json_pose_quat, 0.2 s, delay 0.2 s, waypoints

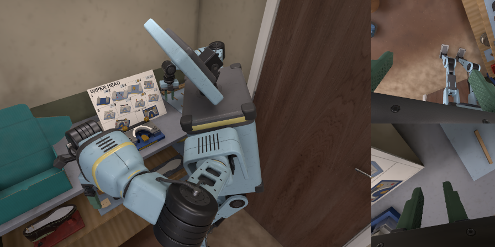R 266 -464 986, 0 1 -100, -95 -32 0, 29. L 384 340 1184, 0 0 -100, 0 -100 0, 110. Base. Camera 136 720 1770, 1 -77 -64, -100 -4 3
{"right": {"position": [0.266, -0.464, 0.986], "rotation": [0.003, -0.812, 0.583, 0.002], "gripper": 0.029}, "left": {"position": [0.384, 0.340, 1.184], "rotation": [0.001, 1.000, 0.000, 0.000], "gripper": 0.110}, "base": [0.000, 0.000, 0.000]}

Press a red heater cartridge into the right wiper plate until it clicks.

{"right": {"position": [0.220, -0.553, 0.984], "rotation": [0.003, -0.840, 0.543, 0.003]}, "left": {"position": [0.384, 0.340, 1.185], "rotation": [0.000, 1.000, 0.000, 0.000]}, "base": [0.001, 0.001, 0.000]}
